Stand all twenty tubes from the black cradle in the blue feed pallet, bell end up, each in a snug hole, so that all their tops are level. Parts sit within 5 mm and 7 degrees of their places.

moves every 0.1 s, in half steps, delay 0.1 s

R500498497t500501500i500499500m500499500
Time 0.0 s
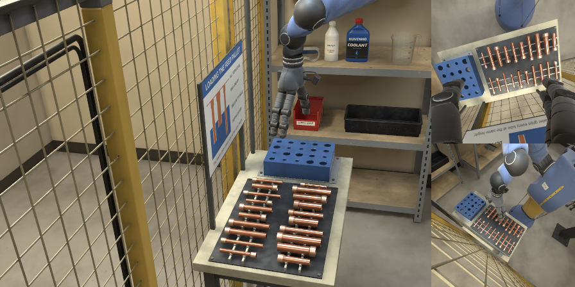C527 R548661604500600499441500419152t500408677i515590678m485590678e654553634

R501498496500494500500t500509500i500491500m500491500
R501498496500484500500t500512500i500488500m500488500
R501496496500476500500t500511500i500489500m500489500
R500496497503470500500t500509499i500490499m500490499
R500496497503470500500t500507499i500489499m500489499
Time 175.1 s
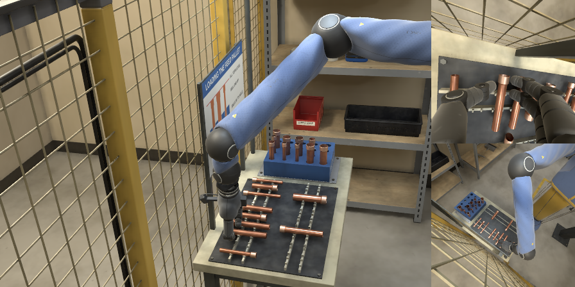C527 R496732563501596528519472594027t500474676i515524678m485524678e574592585

hold
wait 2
Rt500505500i500496500m500496500
hold
Rt500505500i500496500m500496500
Rt500505500i500495500m500496500
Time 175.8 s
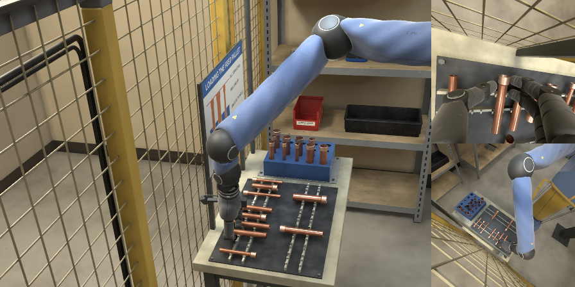C527 R496733563501596528519472594022t500478677i515522678m485522678e574592585

Rt500499500i500501500m500496500
Rt500499500m500496500
Ri500500499m500496500
Rm500499500
Rt500509497i500494498m500495498
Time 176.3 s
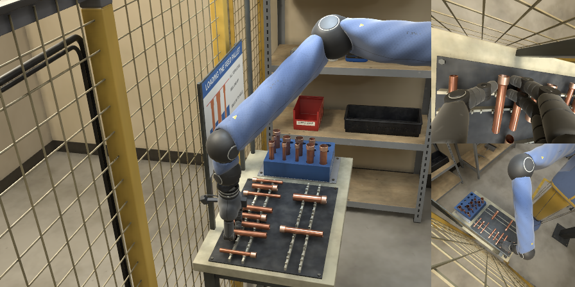C527 R496732564501596528519472594019t500478677i515522678m485517678e574592585

Rt500515494i500489497m500491496
R500490497t500513496i500491498m500492497
R500478497t500513495i500490497m500490496
R500464497t500513495i500489496
R500452497t500514495i500488496m500489496
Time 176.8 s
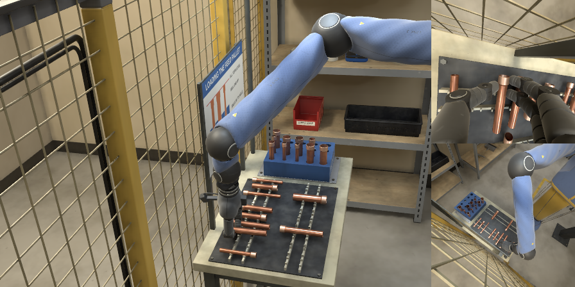C527 R496730564501596528519472594015t500481676i515520678m485516678e574591586

R508446500498506504500t500515494m500488496
R521448505495514513500t500517493i500486495m500486495
R533450516490526522500t500519492i500485495m500485494e560464569
R541450527486542532500t500520491i500484494m500484493e584468589
R545454535481552536500
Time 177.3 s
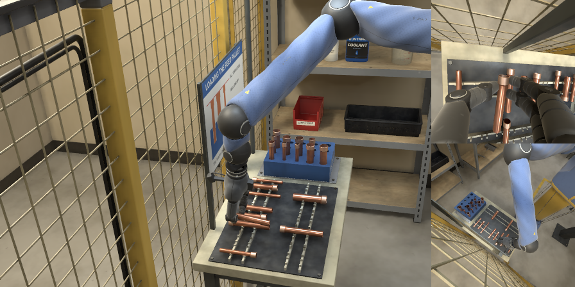C527 R500717566493597524535480592014t500481676i515520677m485516678e583582595

R545460543477558537500
R539466549474562534500
R537468553471564534500
R534470555467566532500
R537472558464566532500
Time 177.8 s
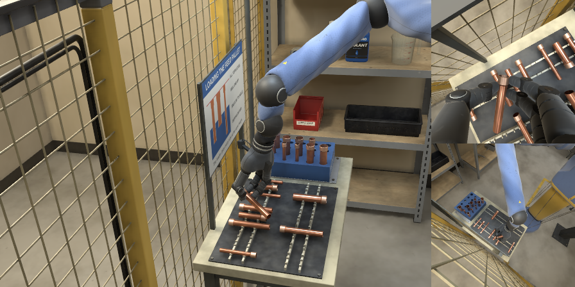C527 R510708579472595513579515559014t500481676i515519677m485515678e613583621

R535472563459568532500e650540569
R535472565455570530500
R535474568449572527500
R536476575441574527500
R537474582434578528500
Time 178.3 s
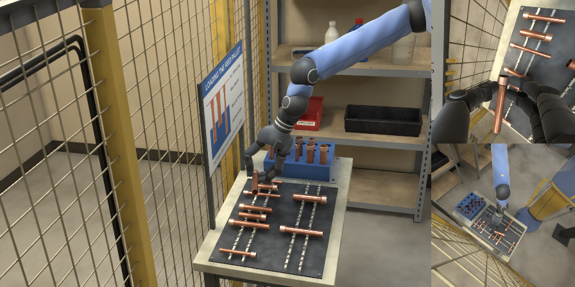C527 R519701597452588501587548487014t500481676i515519677m485516678e651593638

R537474585428578525500e655550519
R537474588423578522500e640544508
R533476587420574519500e625544500
R534478588414570516500e612538495
R533480589410566514500
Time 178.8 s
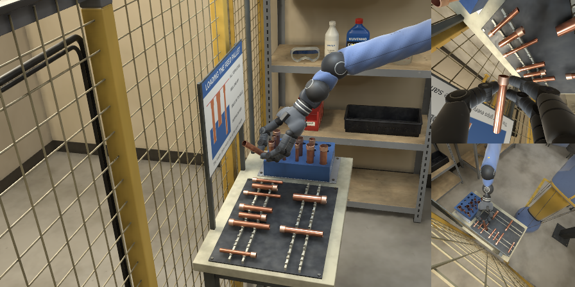C527 R528694620432572487540522411014t500481676i515520677m485516678e689605643

R531478591406562510500
R531482591403558507500
R530482586404552504500
R529484585401548501500e536532489
R527484583401542498500
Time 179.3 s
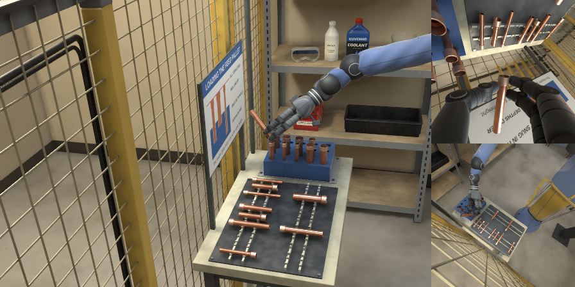C527 R535689644418551473490442419014t500481676i515520677m485515678e709613640

R526486582401536495500
R526488582400534494500
R523488582397528491500
R522492580397524488500
R520492579395518485500
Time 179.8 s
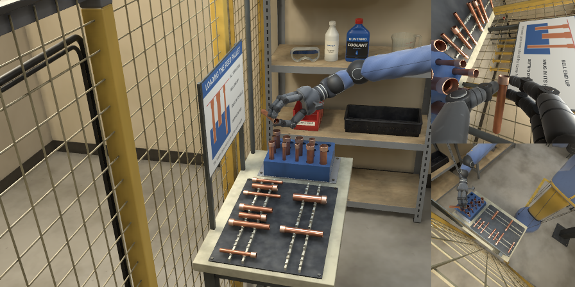C527 R542685667411527463470405503014t500481676i515520677m485515678e712623638

R520496579393514484500
R520500576392510482500
R518506570396506481500
R514512557407500481500
R508518541424496485500
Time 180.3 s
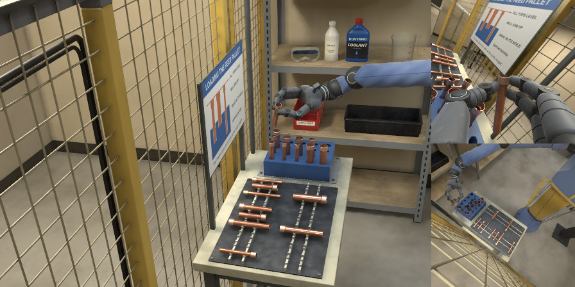C527 R548685688410503456460455580014t500481676i515520677m485515678e701640634

R505526523444496489500
R500530508465498494500e431522492
R499528499483498496500e449514492
R500524494t500517493i500485494m500486494e458508495
R500512494t500513495i500488496m500489496
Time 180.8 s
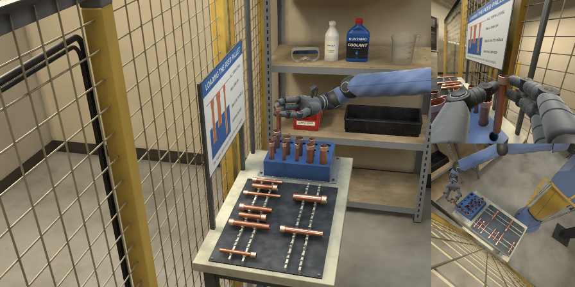C527 R549693693411493454455491589014t500481676i515519677m485515678e685647632

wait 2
Rt500515494i500487495m500487495
Rt500518493i500484494m500485494
R502498496499500499500t500519492i500483494
R502502496496500498500
R502504496496500498500
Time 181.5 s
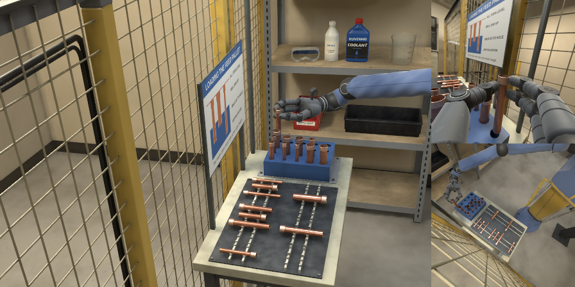C527 R549695693411493454455491589014t500481676i515519677m485515678e683647632

R502506496497500500500
R502506496
R500508494
R500514494
R500522494
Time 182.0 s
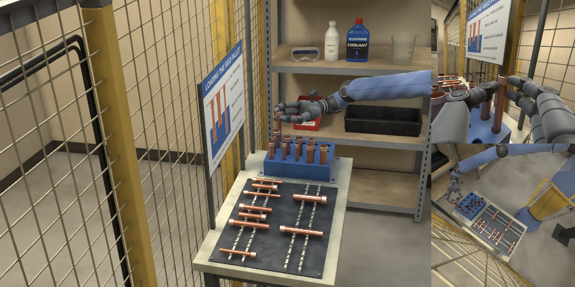C527 R549698693411492454455493589014t500481676i515519678m485515678e681648631

R500528494
R502534496
R500534494
R500532494
R500524494
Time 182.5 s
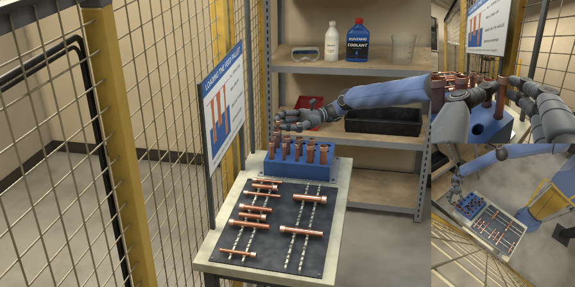C527 R549707693412492454454493589014t500481676i515519678m485515678e674651629

R500518494
R502512493
R503506494
hold
Rt500514495i500487495m500489495
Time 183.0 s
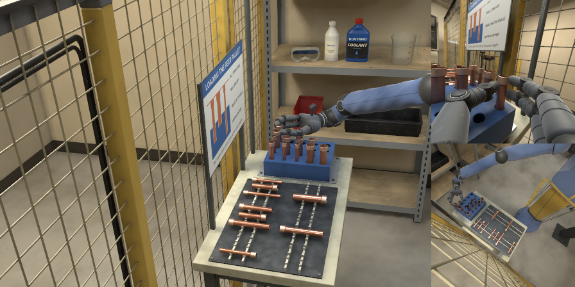C527 R549712693411492454455493589014t500481676i515519678m485515678e669653628

R500496494t500515494m500488495
Rt500517493i500485494m500486494
Rt500513495i500488495m500490496
Rt500511496i500490496m500492497
Rt500504499i500497499m500497499
Rt500499500i500501500m500501500
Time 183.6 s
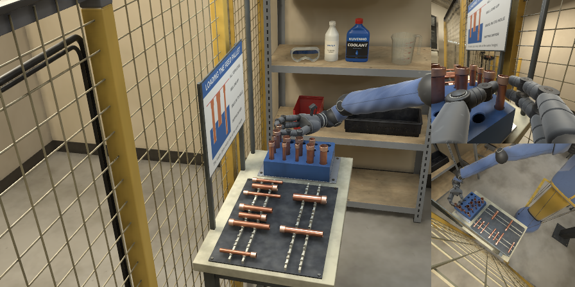C527 R549712693411492454455493589015t500480677i515519677m485515678e669653628

Rt500498500i500502500m500502500
Rt500497500i500503500m500503500
Rt500497500i500504500m500504500
Ri500503500
Ri500501500m500505500
hold
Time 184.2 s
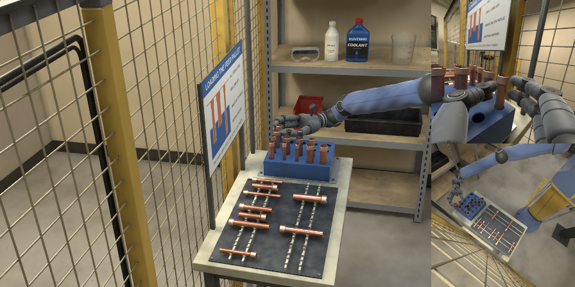C527 R549712693411492454455493589024t500476677i515524678m485520678e669653628

Rm500503500
R503496494
R513494502
R524490508m500501500
R538480515
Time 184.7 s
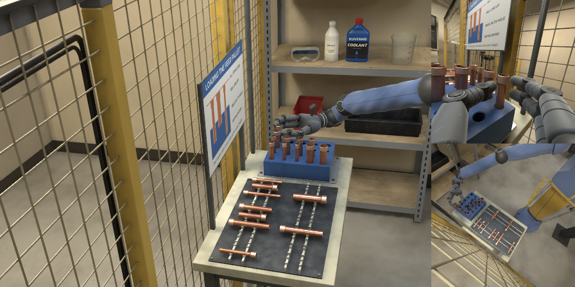C527 R550712694411492454455493589026t500475677i515524678m485523678e668653628

R546472515503500500500
R549460504511502498500
R545450487523502495500
R535448468531502493500
R521450451536500492500
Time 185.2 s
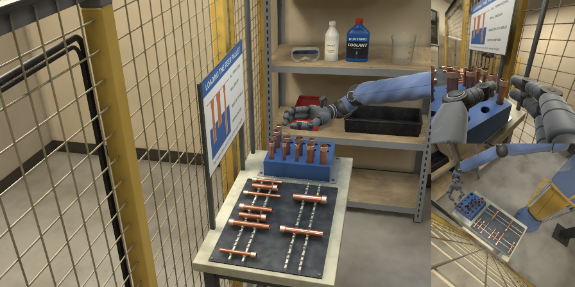C527 R561705697411498455455487589026t500475677i515524678m485524678e686648632

R507454437540498491500
R494456419544496489500
R485460403549494488500
R474462388556492487500
R468468375559488484500
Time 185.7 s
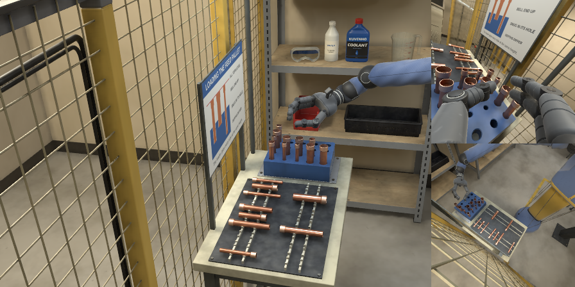C527 R561694679412522457452459577026t500475677i515524678m485524678e715635634

R460474366560484483500
R457482366557480483500
R454488366556478481500e468472515
R453492367553476481500e448478517
R451496369549474480500e431490517
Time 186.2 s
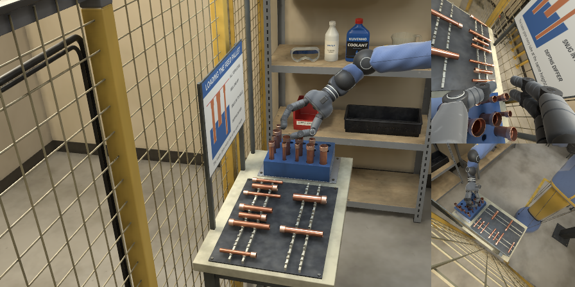C527 R551691646423555467436434540026t500475677i515524678m485524678e720622636

R450500367546472480500e411500516
R447504367545470478500e389502515
R445506369542470478500e371500512
R445506371539468478500e354500506
R448510374538468476500e342498498
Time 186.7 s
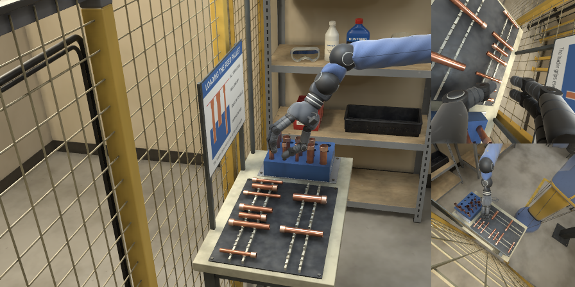C527 R538693612442578478421439494027t500475677i515524678m485524678e696621640

R449512379535468476500e333492489
R452516382531470475500e330492479
R453516389527470476500e330488468
R455518395524472476500e335486458
R457518399522472477500e338472450
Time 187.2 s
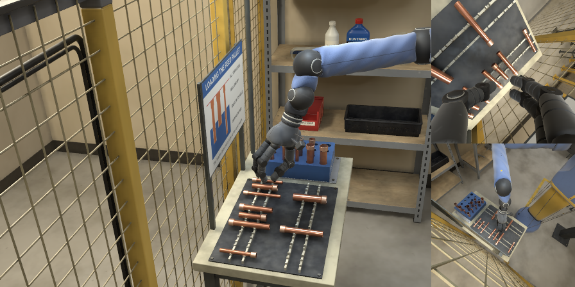C527 R526698582463593491418463455027t500475677i515524678m485524678e654619636

R457520402521472478500e341442444
R458520403520474477500e342414436
R460524409518474478500e351424425
R459528407517472477500e357458411
R459534407514472477500e366492400
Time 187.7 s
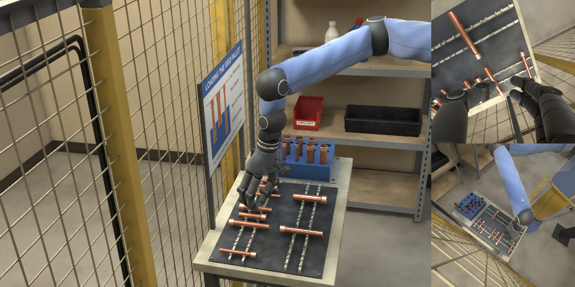C527 R515704557483599502429489431027t500475677i515524678m485524678e612603621

R462538413512474478500e375488395
R465542423511478479500e389466396
R477544445508484485500e418460415
R486542470505490493500e445472442
R496538490e473480470
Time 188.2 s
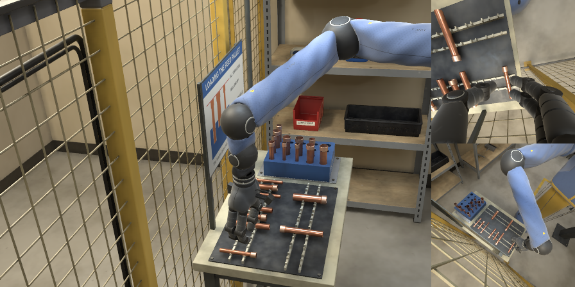C527 R506716537501599510445509417027t500475677i515524678m485524678e582596595

R501532499500498500500e484484482
R501518501e491486490
Re493498495
R500498497
hold
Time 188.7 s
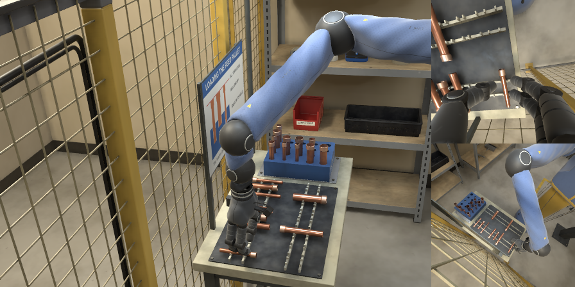C527 R505723536502599511447511416027t500475677i515524678m485524678e577591590

hold
R501506499
R501518499500502497500
R501526499
R501528499
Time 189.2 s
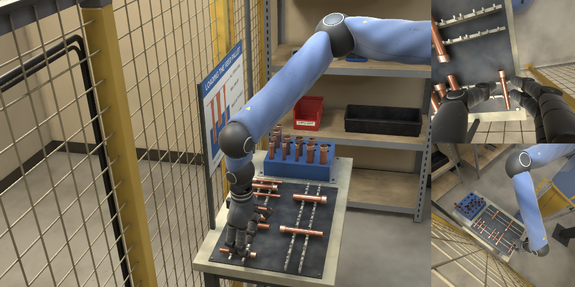C527 R505726536503599511447511416027t500475677i515524678m485524678e577593589

R501526499
R503522500
R503518500
R501512499
R500506497
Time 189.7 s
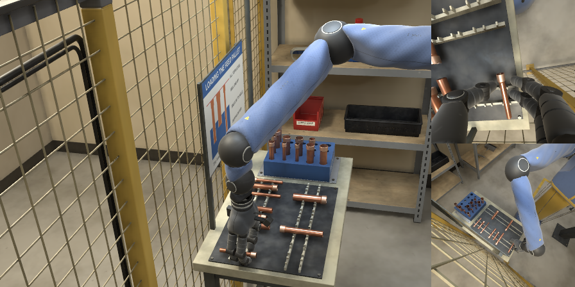C527 R506732537503599511446511416027t500475677i515524678m485524678e577598589

hold
hold
R500498500t500503499i500499500m500499500
Rt500506499i500496500m500495500
Rt500506500
Ri500496500m500495500
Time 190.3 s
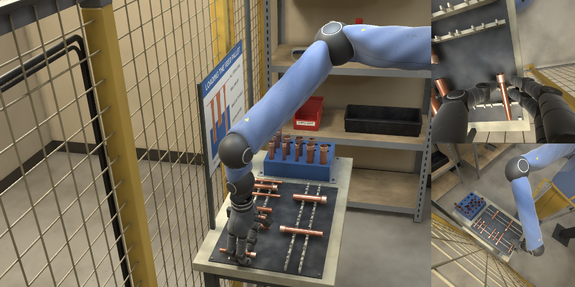C527 R505733537503599511447511416023t500477676i515523678m485523678e577598589

Rt500504500i500496500m500495500
Rt500505500i500496500m500495500
Rt500501500i500496500m500501500
Ri500496501m500501500
Rt500499499i500496500
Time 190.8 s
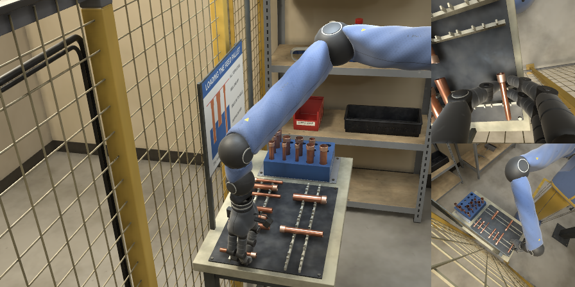C527 R505733537503599511447511416013t500482677i515517678m485519679e577598589

Ri500495500
Ri500494500
Rt500508498i500496498m500494498
Rt500514495i500493496m500490496
Rt500515495i500493496m500489496
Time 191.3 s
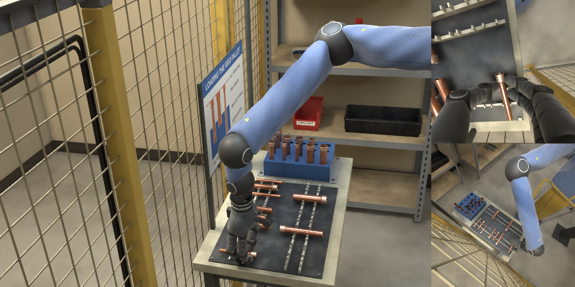C527 R505733537503599511447511416012t500481676i515512679m485520678e577598589

Ri500490496
Rt500512495
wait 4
R500498497
hold
hold
R497488497
R496474496
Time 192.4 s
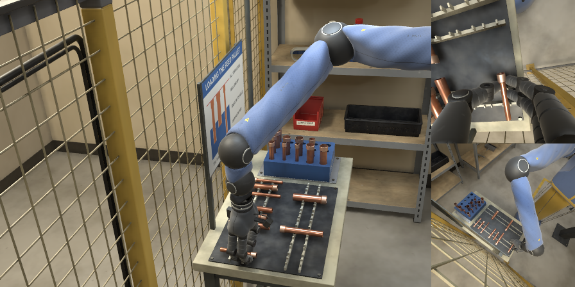C527 R505733537503599511447511416009t500484676i515513678m485518678e577598589

R489458497e496474496
R486448499
R490444512498506504500
R500446530497512508500
R511440557494520514500i500488495
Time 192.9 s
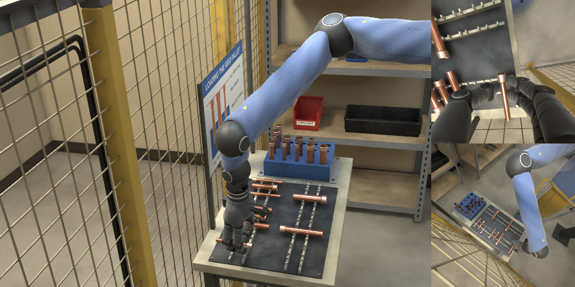C527 R503723538502599511445510417009t500484676i515513678m485518678e578592590

R523440573492526518500i500489495e585470590
R533442586489530521500e602464597
R537448588488532522500t500511496i500489496m500491497e617470599
R540452588485532522500t500512495m500490497e626494597
R540454588482534522500t500514494i500487495m500489496e637506594
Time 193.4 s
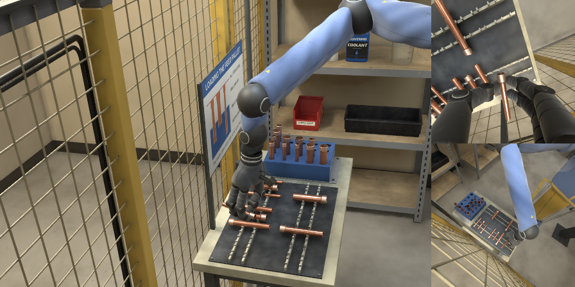C527 R508709558487599504427494432009t500484676i515513678m485518678e600583612

R541458587481534520500t500511495i500489495m500491497e638510583
R542464588481532520500t500512495e644518575
R541464590479532522500t500511495e651524568
R544464593476534522500t500512495e653528558
R545464594475534520500t500514494i500487495m500489496e653524547
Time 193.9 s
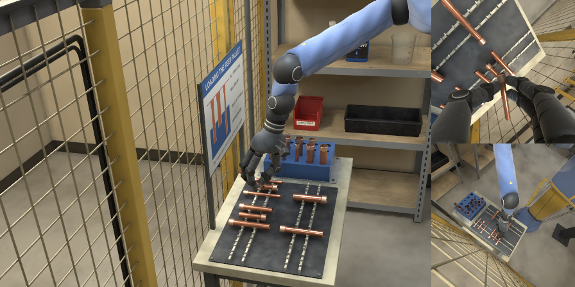C527 R518698582468595495414469460009t500484676i515513678m485518678e638585634

R545468594473534521500t500516493i500485494m500487495e653532537
R548468597471534521500e659538529
R550464606465536521500e659534520
R554472610459538521500e655540507
R551468616456540523500e649538500
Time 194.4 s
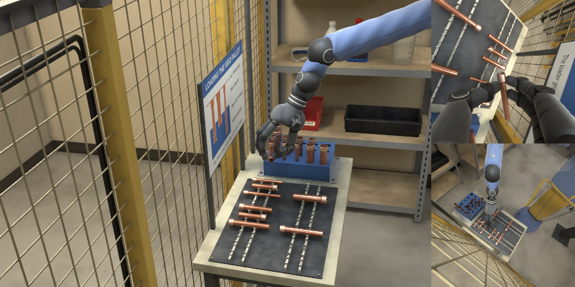C527 R530690609449584485415448500008t500484676i515513678m485517678e678592643

R557476619451540523500e639536492
R557482619447538522500e622540486
R554478621442536523500e601530484
R554488619437534522500
R550496611432532521500
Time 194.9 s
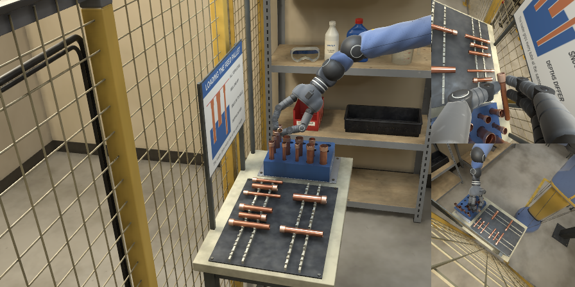C527 R544682640427563473434446552008t500484676i515513678m485517678e711600641

R546504604431528519500
R537512588436522515500
R525518566443516514500
R517522552447512513500
R515524543451510512500e476566495
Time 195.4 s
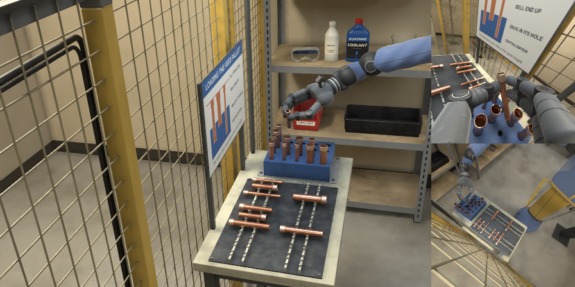C527 R554683666413532463455481587008t500484676i515513678m485517678e721611638

R510528534456508511500
R503532524460506509500
R499536517461504508500
R497542514466502507500
R495550507471500507500
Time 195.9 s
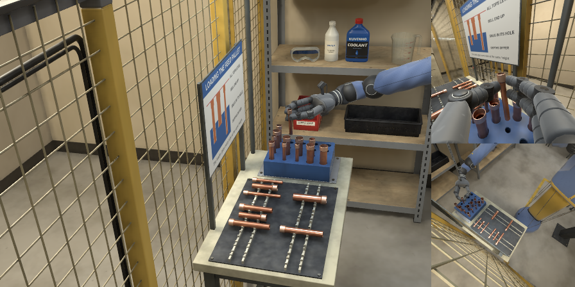C527 R557690676409510459461514591008t500484676i515513678m485517678e715628636

R494548500481500506500e466592474
R497540497e476568479
R499520496499502501500
Rt500511496i500489496m500492498
hold
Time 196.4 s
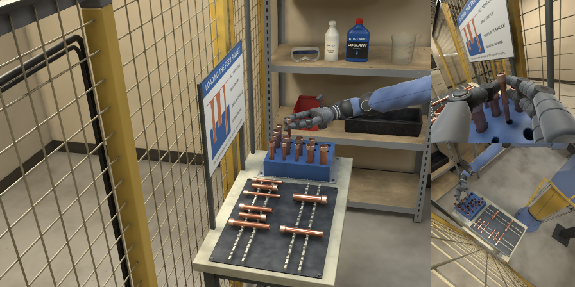C527 R557701678409501459460525588008t500484676i515513678m485517678e710644631

R499496496i500489495m500492497
hold
hold
hold
hold
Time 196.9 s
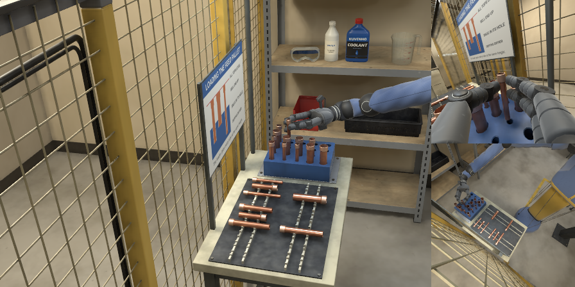C527 R557701678409501459461525588009t500484676i515513678m485517678e710644631

R500494497
hold
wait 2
R502498496504500502500
R502500496508500503500
R500502497507500502500
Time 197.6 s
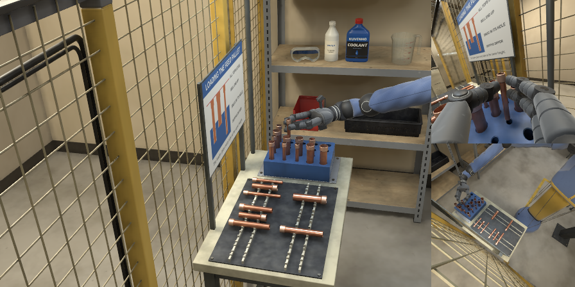C527 R557701678409501459460523589009t500484676i515513678m485517678e710644631

R500504497504500502500e487518495
R499506496e488522492
R500508494e486520494
R500506497e485518495
R503506497e487516495
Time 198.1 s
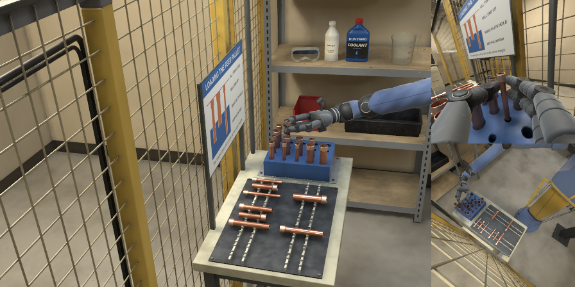C527 R556703678409501459460520589009t500484676i515513678m485517678e710646631

Re489512497
hold
hold
R500504497
R500514497
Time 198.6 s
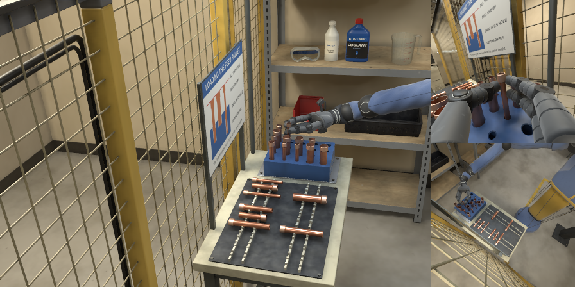C527 R557704678409501459460520589009t500484676i515513678m485517678e709647630

R500522497e479528492
R500524497e476532489
R499524496e475528490
R499520496e476520492
R500514497501500499500e479516495
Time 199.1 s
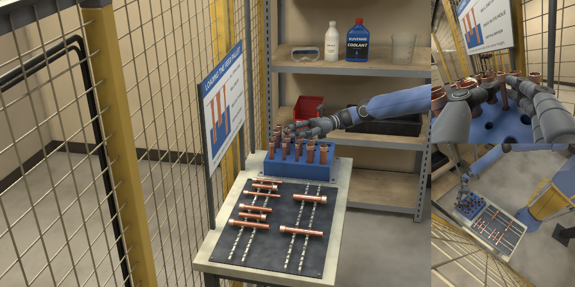C527 R556711678409501459460520589009t500484676i515513678m485517678e707652628

R502508496
Rt500512495i500488495
Rt500511495i500489495
hold
R500498497
Rt500509497i500492497m500494498
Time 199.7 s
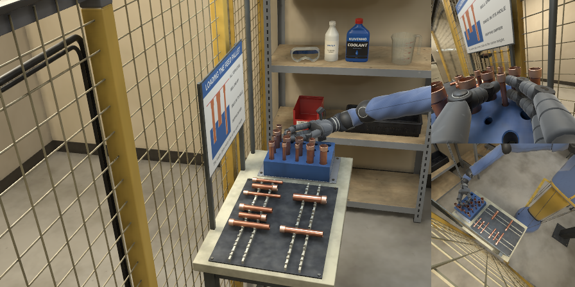C527 R557713678409502459460520590009t500484676i515513677m485517678e706654628

Rt500503499i500497499m500498499
Rt500499500i500501500m500501500
Rt500498500i500502500m500502500
Rt500497500i500503500m500503500
Rt500496500i500504500m500504500
Rm500504500
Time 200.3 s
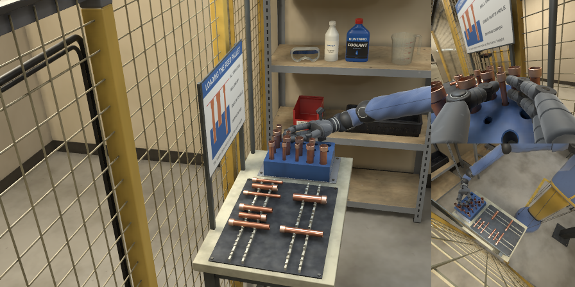C527 R556714678409502459460520590015t500481676i515515678m485520678e705654628

Rt500497500i500505500m500501500
Ri500504500
hold
R503496497i500502500
R511494503
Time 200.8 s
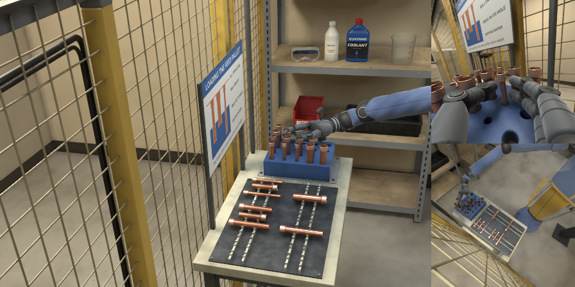C527 R557713678409502459460520590022t500477676i515521678m485522678e705654628

R522490507
R532484511
R535478512504500502500
R531470510518500502500
R525464507537498505500
